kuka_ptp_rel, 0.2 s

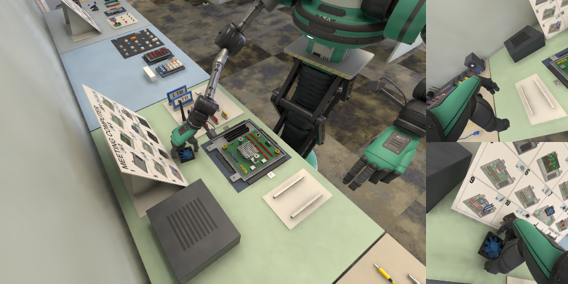R joints 46 19 -55 64 12 -66 66, 613 -156 13, 1 0 -100, 92 -39 1, 47, tips 15 4 125, 15 89 126, 6 43 74, -10 40 66, -21 39 60. L joints -7 57 12 129 49 -78 26, 413 329 212, 0 -1 -100, -100 1 0, 68, tips 16 -5 125, 23 -88 126, 6 -89 126, -10 -40 66, -21 -39 59. Torso joints 381. Base. Camera 846 295 703, -39 -47 -79, -72 69 -5

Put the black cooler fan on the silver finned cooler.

R: PTP_REL {A1 -0.02, A2 -0.14, A3 -0.01, A4 -0.45, A5 -0.07, A6 0.37, A7 -0.01}
R: GRIP(46.7)
L: PTP_REL {A1 0.02, A2 0.01, A3 -0.03, A4 0.04, A5 -0.02, A6 -0.03, A7 0.05}
L: GRIP(68.3)
